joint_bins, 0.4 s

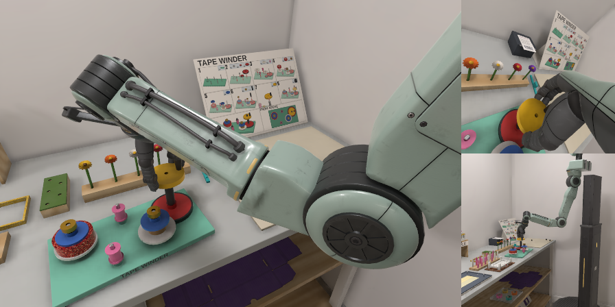R joints -52 12 96 -37 -100 74, 481 312 132, 0 0 -100, 85 -53 0, 71, tips 20 12 149, 31 103 150, 8 103 150, -13 51 67. Torso joints 816. Base. Camera -12 271 483, 82 -18 -54, -21 -98 0

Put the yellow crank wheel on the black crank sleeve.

128 127 123 129 133 132 125 127 120 129 128 131 128 128 134 129 128 128 128 128 128 128 128
